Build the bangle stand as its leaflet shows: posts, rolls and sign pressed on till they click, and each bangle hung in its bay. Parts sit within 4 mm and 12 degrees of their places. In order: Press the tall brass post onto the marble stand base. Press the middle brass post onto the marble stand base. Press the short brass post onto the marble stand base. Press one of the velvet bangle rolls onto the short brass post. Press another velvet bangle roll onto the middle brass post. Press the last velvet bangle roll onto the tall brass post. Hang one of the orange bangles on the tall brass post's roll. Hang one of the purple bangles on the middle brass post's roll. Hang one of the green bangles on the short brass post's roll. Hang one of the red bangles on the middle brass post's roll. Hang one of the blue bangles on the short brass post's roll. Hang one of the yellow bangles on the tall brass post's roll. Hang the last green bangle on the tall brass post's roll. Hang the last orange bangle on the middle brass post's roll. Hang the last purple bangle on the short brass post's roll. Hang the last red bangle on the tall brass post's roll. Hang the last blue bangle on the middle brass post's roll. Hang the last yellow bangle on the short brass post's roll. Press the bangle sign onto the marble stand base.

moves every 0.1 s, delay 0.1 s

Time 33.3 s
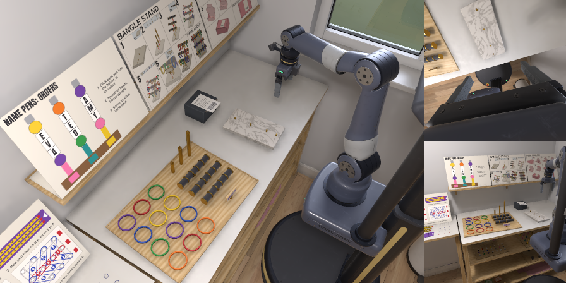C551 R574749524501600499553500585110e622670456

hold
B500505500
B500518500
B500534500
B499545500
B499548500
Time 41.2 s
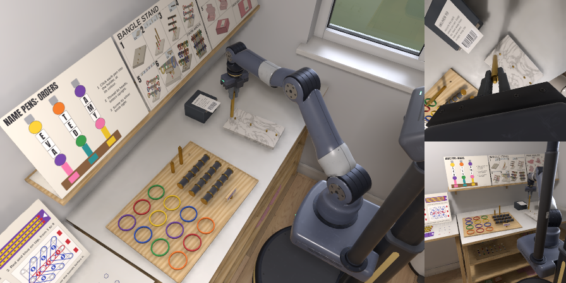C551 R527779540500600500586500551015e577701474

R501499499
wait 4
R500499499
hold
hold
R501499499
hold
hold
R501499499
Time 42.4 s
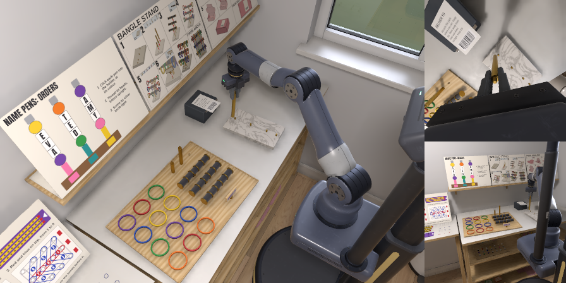C551 R527780540500600500586500551015e577701474

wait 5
R505502501
R508505502
R508506502
R506506502
R504507502
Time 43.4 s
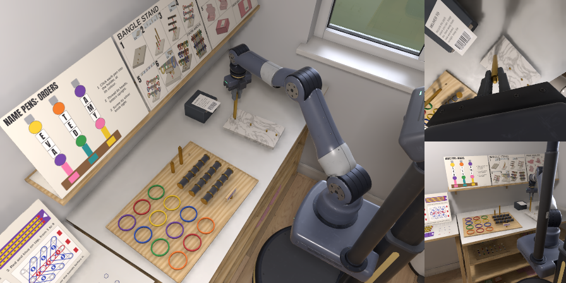C551 R530782541500600500586500552015e578701475

R502506502
R500505501
R500503500
hold
R501500499
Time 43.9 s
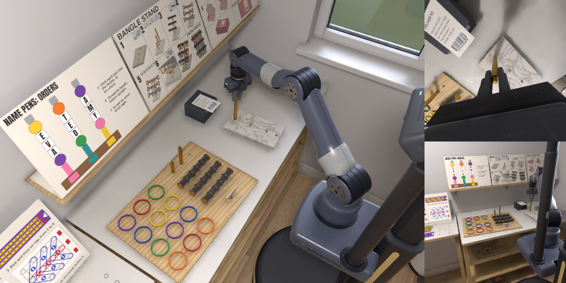C551 R530785542501600500586500551015e578702476

hold
R501500500
R501501500
R501504500
R501509500
R501513500
R501517499
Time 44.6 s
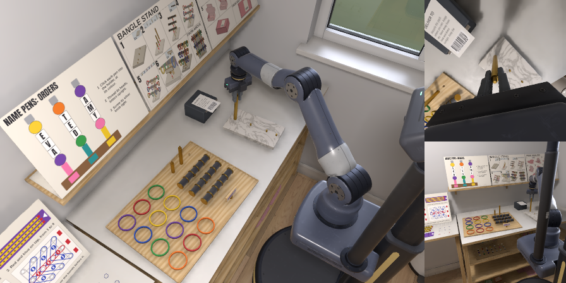C551 R530785542500600500586500551015e578702476

R501517499
R501514499
R501505499
R501498499
R501496499
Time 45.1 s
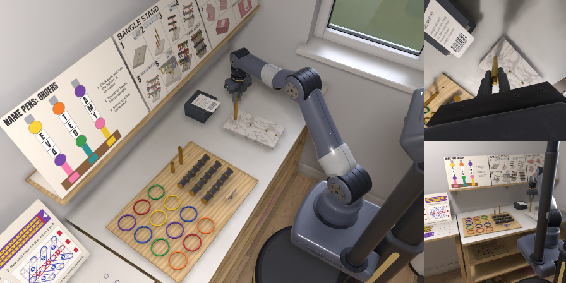C551 R530786542500600501586500551015e578702476

hold
hold
R501496499500500500512
hold
hold
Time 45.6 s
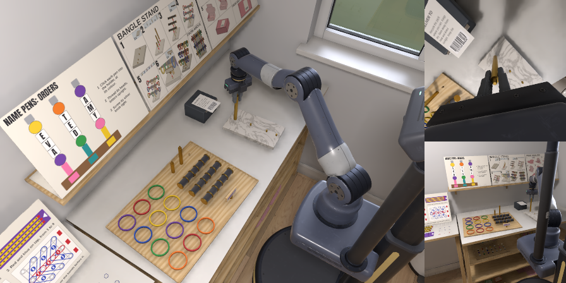C551 R530785542500600501586500552024e578701476

hold
R501496499499500500504
R501487499
R499479499501500500504
R496473498502498501500
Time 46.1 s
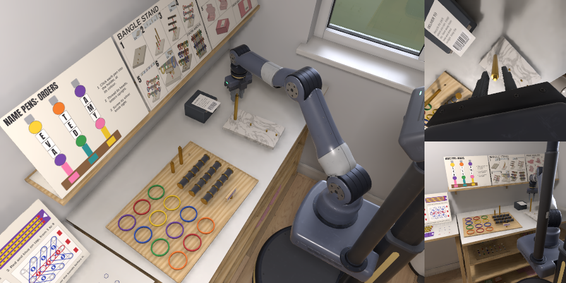C551 R530782542500600500586500551035e578701475

R489475493504494503500
R479481486507490505500
R469492475509486507500
R464504465510484508500
R464515459508484507500
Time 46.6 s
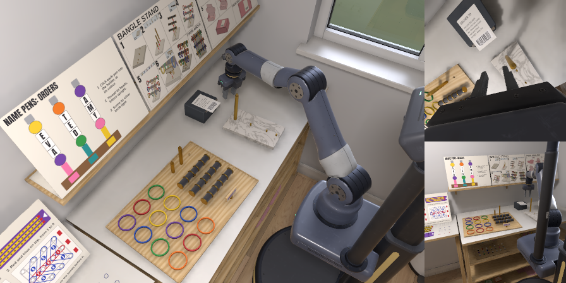C551 R519773534490599511575500566035e579694467

R466522457506485506500
R467525455505485506500
R469524455504486505500
R470523453503487504500
R471522452502488503500
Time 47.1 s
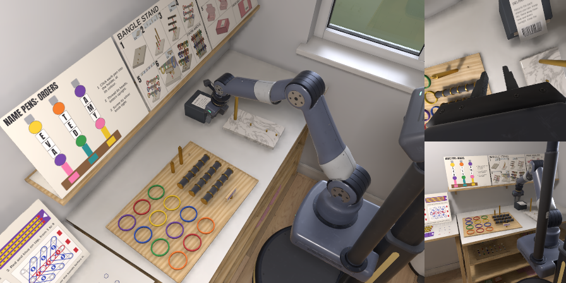C551 R500786510476596517555499584035e574689455

R472520451501489502500
R473519450500490501500
R474517452499491501500
R477515456499492500500
R480511468499494500500
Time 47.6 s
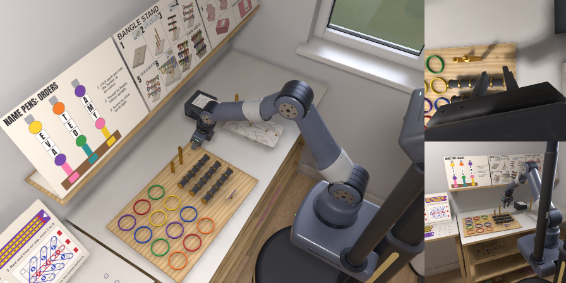C551 R485796484471595513538499593035e565691446

R483507482499496500500
R490505493
R496501499
hold
R501499501
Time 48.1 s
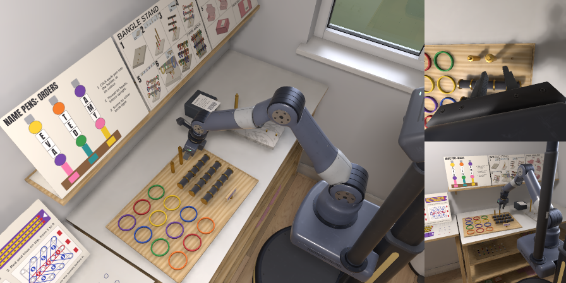C551 R479800477471595510533500594035e560695444

hold
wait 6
R493502503
R486506506
R483507506
R485505505
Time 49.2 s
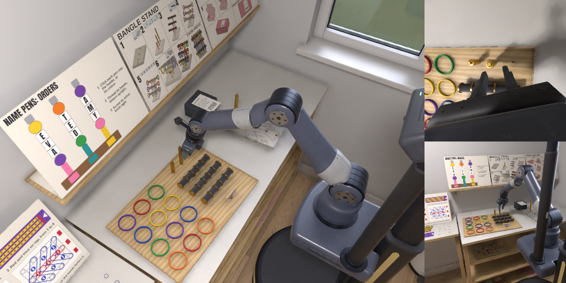C551 R475801478471595510533500594035e557698445

R492503503
hold
R501499500
R501499500500500501465
hold
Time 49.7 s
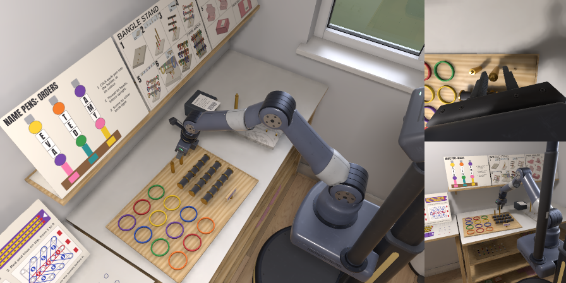C551 R471803480471595510533500594035e554701446

R501499500500500500500
hold
R501499500
hold
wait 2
R502489500
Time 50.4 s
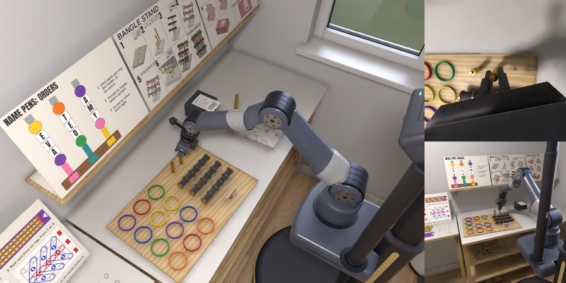C551 R471803480471595510533500594015e554701446

R503478501
R507472504500502500500
R513474509500504500500
R525484518500507500500
R537494527500510500500
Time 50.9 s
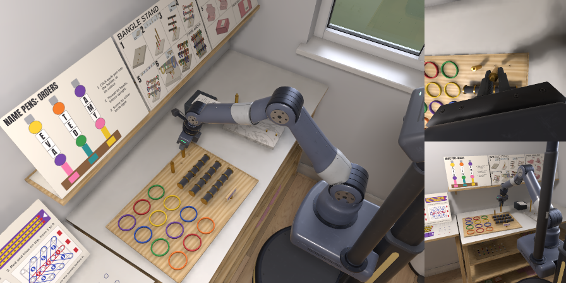C551 R475792483471595512537500593015e559696445

R547499534500512500500
R553499538500514500500
R555499539500515500500
R555500539500515500500
R556500540500515499500
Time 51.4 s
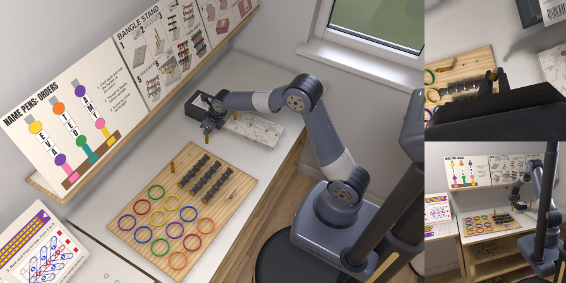C551 R501792502475595518558500581015e572688450

R556499540500515499500
R555499539500515500500
R554500539501515500500
R551500536501514500500
R546500532500513499500
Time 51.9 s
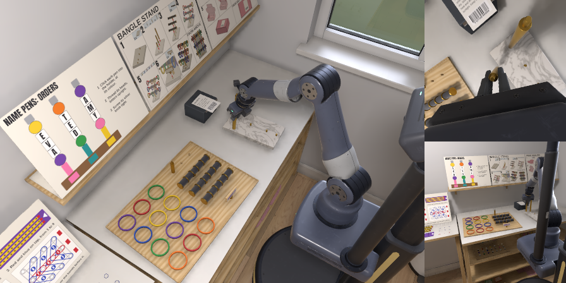C551 R531792523480595524579500562015e585684457

R534503523500509499500
R522506514500505500500
R511504505
R504501501
hold
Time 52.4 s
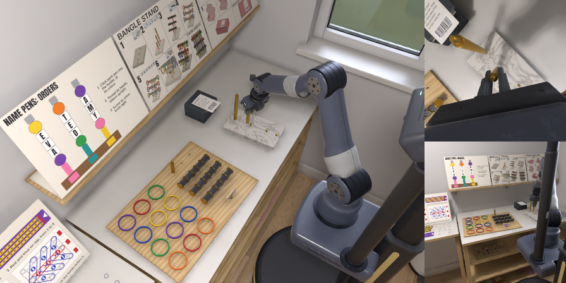C551 R544794532484595526585501552015e590685462

hold
hold
hold
hold
R499500499
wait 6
R506501500
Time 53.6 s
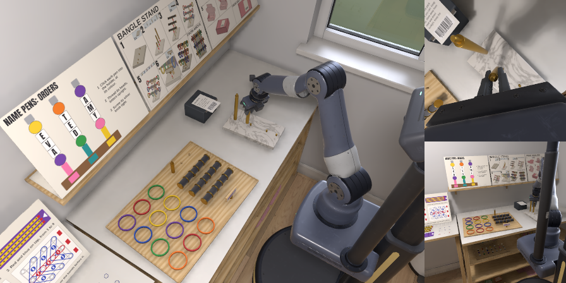C551 R543794532484595526585500552015e590685462

R512502501
R512504501
R508505501
R504506501
R502506502
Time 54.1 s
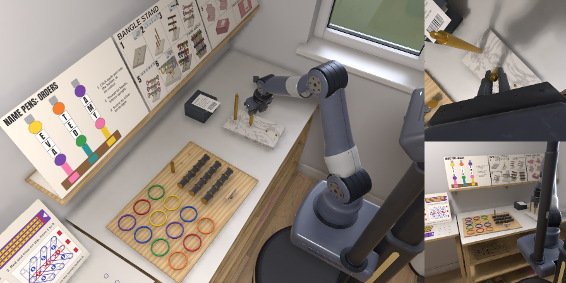C551 R548797533483595526585501552015e591685463

R501506501
R500505501501500500500
hold
hold
hold
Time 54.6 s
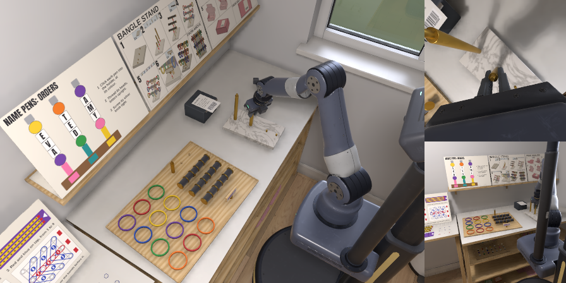C551 R548799533484595526585500552015e591686464

R501504500
R501508500
R501511500
R501515500
hold
R501513500
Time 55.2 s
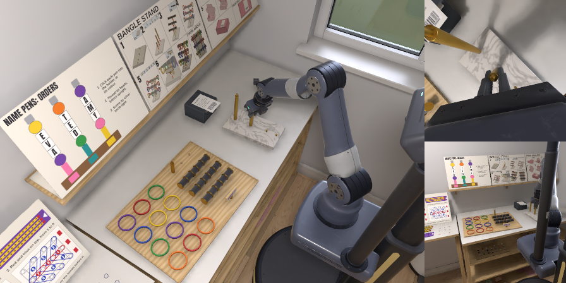C551 R548799533483595528585500553015e590686464

R501506500
R501499500
R501498500
hold
hold
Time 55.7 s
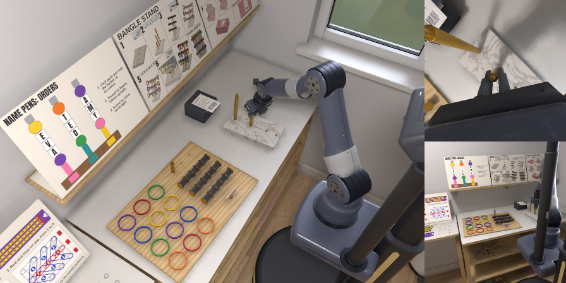C551 R548800533483595527585500552015e591686464

R501498500499500499512
hold
hold
hold
R502498495500500500504
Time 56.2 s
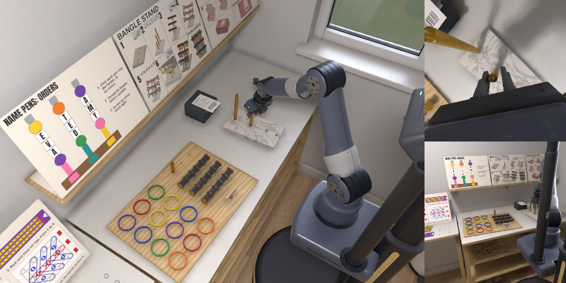C551 R548799533484595526585500552027e591686464

R506495488
R503493479500498500504
R495494472500496500500
R480498468499494499500
R465501468498491499500
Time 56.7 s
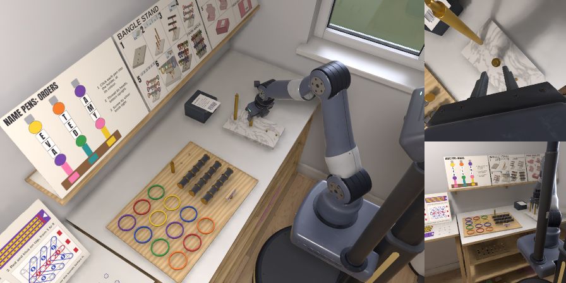C551 R548797525483595526584500555035e592682459

R454504467498489499500
R449505465499487498500
R448504465499487498500
R448504465499488499500
R448504467499488499500
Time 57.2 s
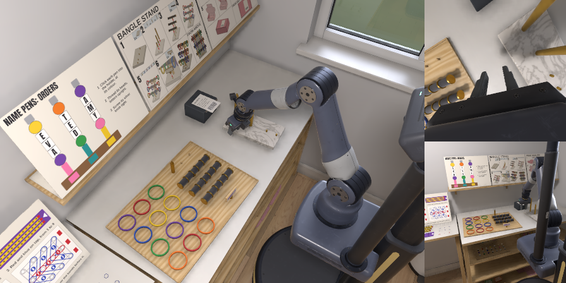C551 R524799507482596520571498571035e581684453

R447503467500487499500
R447503468501487500500
R448505466501488501500
R453508463501488502500
R457511459501488503500
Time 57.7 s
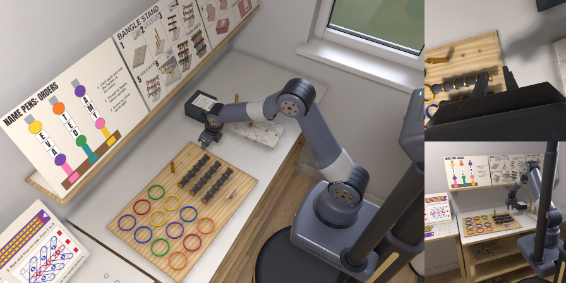C551 R495801489479596516552497585035e565692447

R462512457500489503500
R467512458499490504500
R472511468498492504500
R479508483499495502500
R487505495499497501500
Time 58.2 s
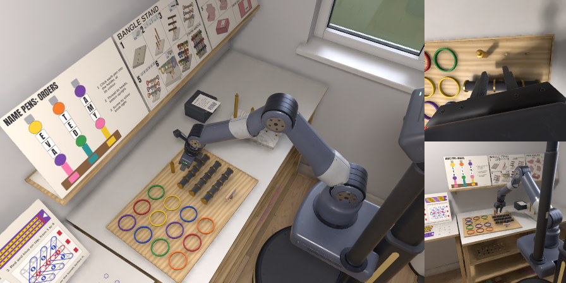C551 R474808467472595511535499594035e554699440

R495502499
hold
hold
hold
hold
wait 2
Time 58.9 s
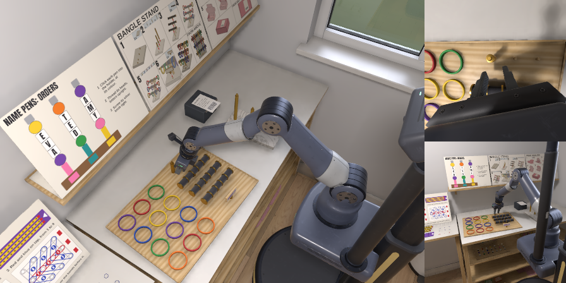C551 R471810466471595510532500595035e552701440

R502498501
hold
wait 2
R493503503
R485506506
R483507507
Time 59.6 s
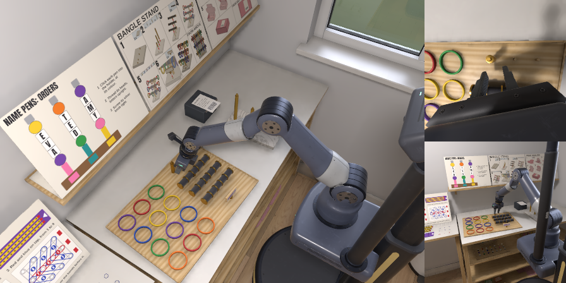C551 R470810466471595510532500595035e551702440

R486505506
R492503504
hold
hold
R501498500500500500465
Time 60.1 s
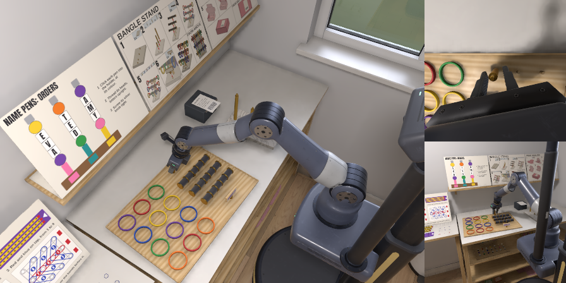C551 R463813469471595510533500595035e547708442

hold
hold
hold
hold
hold
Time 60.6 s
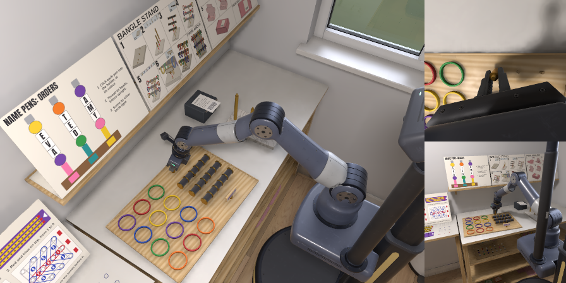C551 R463813469471595510533500595015e547708442

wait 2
R502490500
R503480501
R508473504500501500500
R515471508501503501500
R528478516501506501500
R540487523501508500500
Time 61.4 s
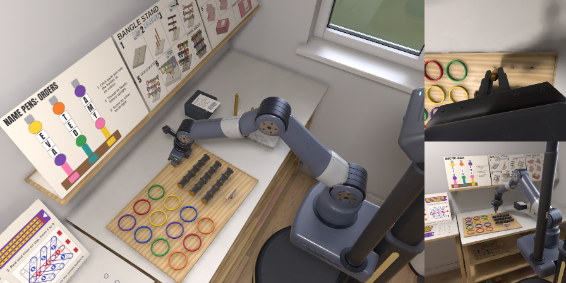C551 R466803471471595511534500594015e552702441

R548492528501509500500
R554493530500510501500
R556494531500511501500
R555496531500511501500
R554498531500512502500
